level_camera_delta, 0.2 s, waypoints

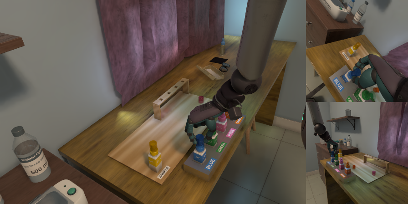R 104 511 558, 1 100 0, -97 1 24, 16, tips 15 33 124, 24 64 125, 6 62 125, -10 43 56, -22 42 51. Base. Camera 635, -5 54 84, 100 9 0

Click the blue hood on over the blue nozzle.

R500500500500500500485t502521492i498488497m500490495r500500500l500500500 B500500500
